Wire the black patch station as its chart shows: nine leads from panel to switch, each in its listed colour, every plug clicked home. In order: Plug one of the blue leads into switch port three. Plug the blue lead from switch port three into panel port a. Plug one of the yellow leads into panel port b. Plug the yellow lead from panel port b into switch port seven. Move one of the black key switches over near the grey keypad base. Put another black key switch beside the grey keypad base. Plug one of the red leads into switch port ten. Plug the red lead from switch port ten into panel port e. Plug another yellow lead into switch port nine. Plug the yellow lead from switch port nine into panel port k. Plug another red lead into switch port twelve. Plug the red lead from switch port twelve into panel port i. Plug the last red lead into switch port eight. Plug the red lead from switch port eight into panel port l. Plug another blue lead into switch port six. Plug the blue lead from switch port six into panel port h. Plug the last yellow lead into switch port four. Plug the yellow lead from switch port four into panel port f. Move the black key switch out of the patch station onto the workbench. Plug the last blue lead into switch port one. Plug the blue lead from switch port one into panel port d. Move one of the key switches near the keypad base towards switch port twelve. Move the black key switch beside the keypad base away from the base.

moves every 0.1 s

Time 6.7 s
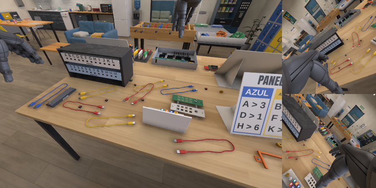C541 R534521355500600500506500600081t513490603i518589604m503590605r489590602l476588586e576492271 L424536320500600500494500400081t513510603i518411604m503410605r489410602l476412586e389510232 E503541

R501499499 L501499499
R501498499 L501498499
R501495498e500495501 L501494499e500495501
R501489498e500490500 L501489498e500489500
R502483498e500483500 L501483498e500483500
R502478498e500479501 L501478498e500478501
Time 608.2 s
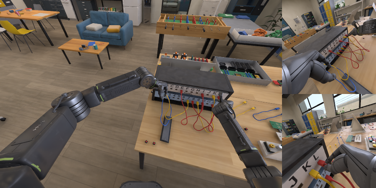C548 R632641365507558581600500492000t511532605i513546605m506538553r492535548l482534543e601612258 L535617353527594479437501423011t513478605i513443606m505464562r492466556l482467550e443581310 E500548

Rr500501499l500501499
hold
hold
R499501512 L485506502498493498500t500504500i500496500
R499501506 L470508498497486496500
R498500502 L455511494496480495500i500497500
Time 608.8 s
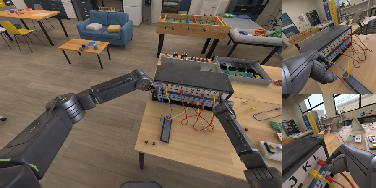C548 R632641363506558581600500492000t511532605i513546605m506538553r492536547l482535542e601612256 L529618351531593480445501416016t513481605i513440606m505464562r492466556l482467550e437582307 E500548

R497500500r499501500 L447511490496477494500
R497500500t503508497i502493497m500500502r500500501l500500501 L440512486496473492500
R497500500t502498499i500502499m500499504r500499505l501499503 L434512482496470491500
R497498498t501491500i499508500m500498507l501498506e503498498 L430512479497468490500
R497495495t501490500i499509500m499499507r500499506l500499504e505497495 L428513478498467489500
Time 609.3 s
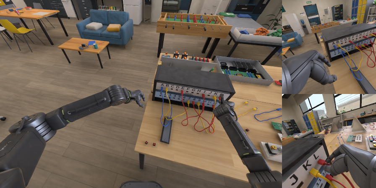C549 R632641361506557582600500493004t512528604i513552605m506536558r492535552l482533547e602612252 L503623344549587493485500401017t513482605i513440606m505464562r492466556l482467550e413591290 E500548

R498492489i499508500r500499504e507496490 L427514478499466489500
R499488483i500503500l500500501 L428514477500466489500
R498484477m500500501r500500502l500500501 L429513476502466490500e458502440
R498480472i500499500m500500501l501499502 L429514477503466490500e463496442
R498477467l500500501 L431514478504467491500
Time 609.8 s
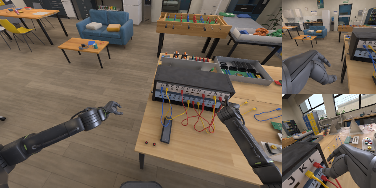C549 R631635352506557582600500493012t513522604i513557605m505536562r492534556l482533549e606610244 L472629335559577523536500407017t513482605i513440606m505464562r492466556l482467550e392594264 E500548

R498476466l500500501 L434514479504468491500
R498482475l500500501 L440512481505470492500
L446511483505473494500
R499497496 L453510485505476495500
L459510488504479496500e492490480
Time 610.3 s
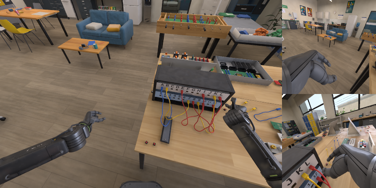C549 R631630345506558582600500493012t513522604i513557605m505536562r492534556l482533550e610607236 L447634329552568551570500429017t513482605i513440606m505464562r492466556l482467550e384590246 E500548

L472507492503486497500
hold
hold
hold
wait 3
R501500499
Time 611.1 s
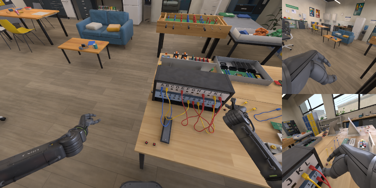C549 R631630345506558582600500493012t513522604i513557605m505536562r492534556l482533550e610607235 L442635328548566557577500436017t513482605i513440606m505464562r492466556l482467550e382588243 E500548

hold
hold
hold
hold
B500496497
B499488492
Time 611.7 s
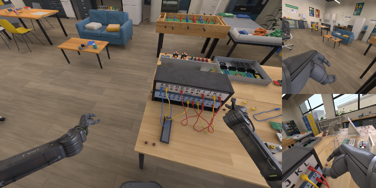C549 R631630345506558582600500493012t513522604i513557605m505536562r492534556l482533550e610607236 L443635328548566557577500436017t513482605i513440606m505464562r492466556l482467550e383588242 E500548

B499480485
R505501498 B498472480
B498464474
B497457470
B497451465
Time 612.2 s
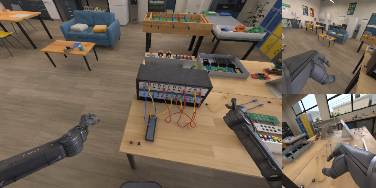C549 R631630344506558582600500493012t513522604i513557605m505536562r492534556l482533550e608607236 L443635328548566557577500436017t513482605i513440606m505464562r492466556l482467550e380588241 E500548

B496446461
B495442458
B495439456
B495437455
B494436454
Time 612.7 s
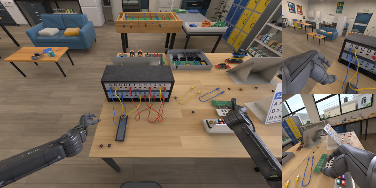C549 R631630344506558582600500493012t513522604i513557605m505536562r492534556l482533550e606607237 L442635328548566557577500436017t513482605i513440606m505464562r492466556l482467550e378588240 E500548

B494435453
B495436454
B495439455
B495442458
B496446461
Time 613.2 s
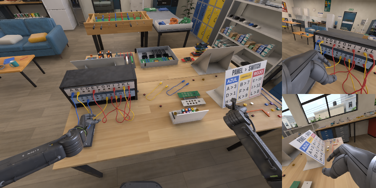C549 R631630344505558582600500493012t513522604i513557605m505536562r492534556l482533550e606607237 L442635328548567557577500436017t513482605i513440606m505464562r492466556l482467550e378588241 E500548

B496451465
B497457469
B498464474
B498471479
B498479485
